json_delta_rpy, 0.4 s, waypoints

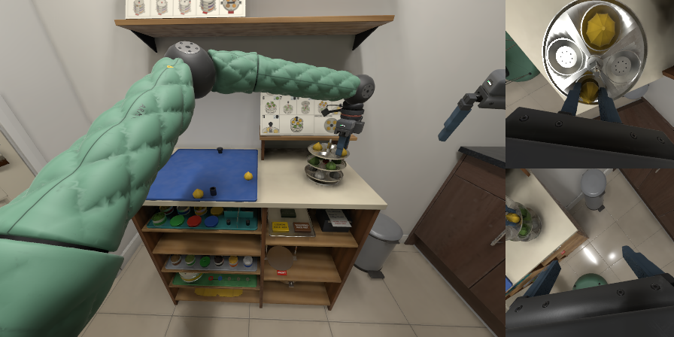R 570 -361 281, 33 -9 -94, -26 -97 0, 110. L 798 -170 141, 0 0 -100, 86 -51 0, 31. Base. Camera 149 16 398, 85 21 -49, 23 -97 -1

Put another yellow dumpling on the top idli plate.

{"right": {"position": {"x": 0.6, "y": 0.3, "z": -0.3}, "rotation": {"roll": -0.1, "pitch": 0.0, "yaw": 0.0}}, "left": {"position": {"x": -0.8, "y": 1.8, "z": 0.8}, "grip": 0.27}, "base": {"forward": 0.0, "left": 0.1, "turn_left": 0.0}}
